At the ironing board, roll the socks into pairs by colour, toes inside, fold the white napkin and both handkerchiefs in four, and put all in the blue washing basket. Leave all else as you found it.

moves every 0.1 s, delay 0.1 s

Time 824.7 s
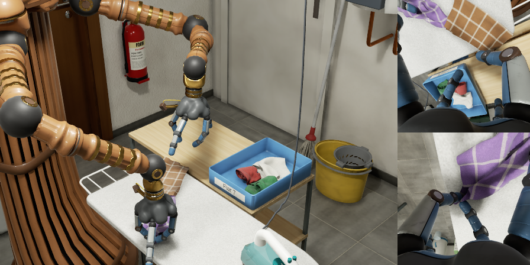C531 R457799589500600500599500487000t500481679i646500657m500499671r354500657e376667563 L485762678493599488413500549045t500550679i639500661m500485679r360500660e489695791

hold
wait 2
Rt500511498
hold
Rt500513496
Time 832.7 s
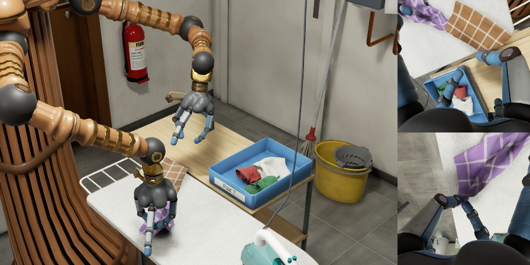C531 R458782593501600500599499485000t500488680i646500657m500506674r354500657e374655562 L487762686483594472415500552045t500550679i639500661m500485679r360500660e482703809

R501471510e503484502 L503500515490501506500
R501473512501501500500e502485502 L503501515491502506500
R501473512501502500500 L502501514492502505500
R501473514500503500500 L501501514492501505500
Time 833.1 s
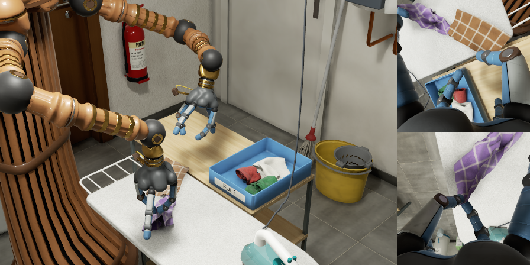C531 R458770597501600500599499483000t500488680i646500657m500506674r354500657e374647563 L488762692474588459416500554045t500550679i639500661m500485679r360500660e475710820

R501474516500503501500 L501500514492501505500
R501474518500503501500 L501500514492501505500
R502475521500502500500e508485505 L501501513492501506500
R502475522500502500500e511485507 L501501513492501506500
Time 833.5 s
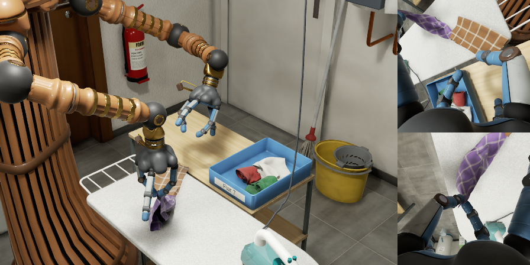C531 R459759605501600500598499479000t500488680i646500657m500506674r354500657e375640565 L489762697466579449417500555045t500550679i639500661m500485679r360500660e467717827

R503476523500503500500e511486507 L501501512492501505500
R503478524501503500500e512490507 L500500511492501505500
R502480524501503501500 L500500509493501505500
R502482524500503500500 L499501507494500505500
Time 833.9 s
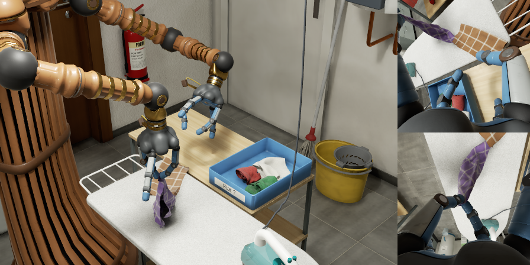C531 R461749615500600500597500474000t500488680i646500657m500506674r354500657e379634567 L489762701460570441417500557045t500550679i639500661m500485679r360500660e461723830

R502484524500503500500 L499501505495500504500
R502485525500503500500e515492509 L499500505496500502500
R503485527500503500500e516492510 L499500505497500502500
R503486528501503500500e516494510 L498500504497500502500
